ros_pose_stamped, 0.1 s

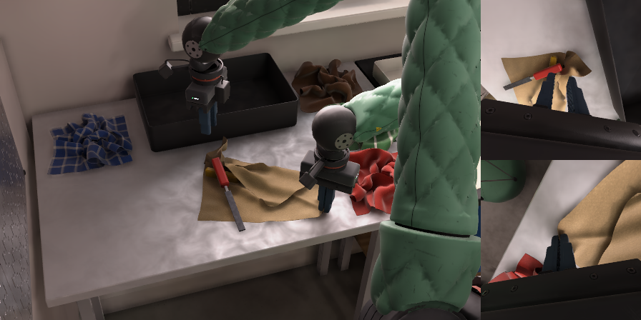R 538 258 17, 0 0 -100, 50 86 0, 2. L 689 494 133, 0 0 -100, 90 -44 0, 20. Camera -356 519 943, 75 -7 -66, -9 -100 0
right_pose: {position: {x: 0.5383, y: 0.2582, z: 0.0173}, orientation: {x: 0.260, y: 0.966, z: 0.000, w: 0.002}}
right_gripper: {position: 0.0018}
left_pose: {position: {x: 0.6893, y: 0.4942, z: 0.1335}, orientation: {x: 0.848, y: 0.529, z: 0.000, w: 0.002}}
left_gripper: {position: 0.0205}

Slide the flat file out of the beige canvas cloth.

right_pose: {position: {x: 0.5384, y: 0.2581, z: 0.0173}, orientation: {x: 0.261, y: 0.965, z: -0.001, w: 0.002}}
right_gripper: {position: 0.0005}
left_pose: {position: {x: 0.6893, y: 0.4942, z: 0.1334}, orientation: {x: 0.848, y: 0.529, z: 0.000, w: 0.002}}
